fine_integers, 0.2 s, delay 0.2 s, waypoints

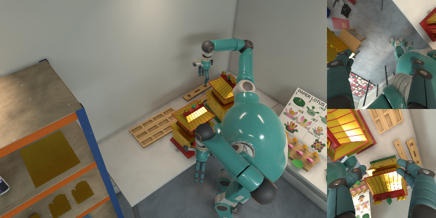R 306 -356 1132, 5 2 -100, 46 -89 0, 69, tips 0 -44 145, 12 42 147, -12 43 147. L 199 349 1200, 0 0 -100, 0 -100 0, 126, tips 0 75 145, 12 -74 147, -12 -74 147. Base. Camera 125 1047 2268, 22 -67 -71, -96 -27 -5
30635,-35572,113203,-30435,-7382,-841,6928,0,-4384,14512,1151,4250,14651,-1151,4259,14652,19908,34871,120015,31414,22,-17,12610,0,7513,14545,1151,-7404,14655,-1152,-7405,14655,0,0,0

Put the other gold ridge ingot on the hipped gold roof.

30682,-35790,113203,-30435,-7382,-841,6992,0,-4449,14499,1152,4289,14652,-1152,4259,14642,19942,34873,119976,31410,20,7,12610,0,7513,14545,1151,-7404,14655,-1151,-7405,14655,7,3,-4
